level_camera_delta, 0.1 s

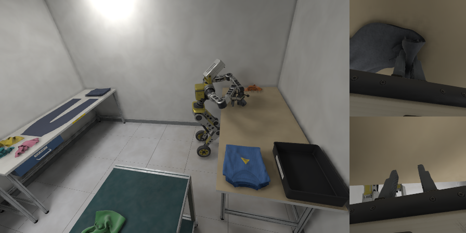R 546 982 1662, 0 100 0, -9 0 -100, 42. L 707 1091 1841, 9 99 8, -73 12 -68, 11. Base. Camera 1913, -7 54 84, 99 13 0

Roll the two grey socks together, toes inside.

R500500500 L501491502493498507498 B500500500
